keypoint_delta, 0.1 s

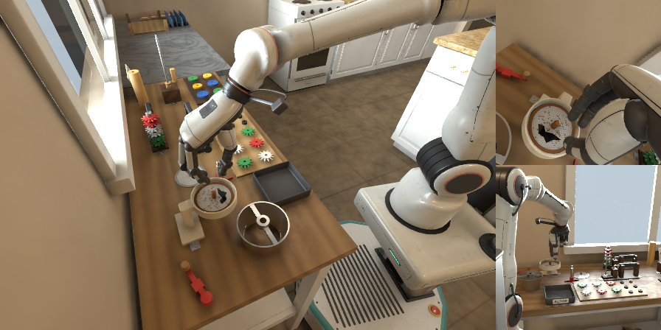R -90 423 409, 0 100 -1, -92 0 -39, 24, tips 21 43 176, 33 89 178, 9 89 178, -14 57 94, -30 56 85. Camera 1414, -1 70 72, 100 1 0

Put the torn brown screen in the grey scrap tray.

R501510475499501500499500500t500501500i500500500m500500499r500500500l500500500
